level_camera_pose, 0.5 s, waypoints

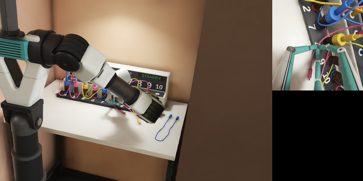R -72 828 1558, -15 82 55, 85 -18 49, 0, tips 0 -8 200, 4 4 200, -3 3 200. Base. Camera 864, 3 43 90, 100 -8 0
R482707640485582555585482549000t500500500i500500500m500500500 B500500500

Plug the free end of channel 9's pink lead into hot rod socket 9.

R478708630488589544582484555011t500514495i483489492m516490492
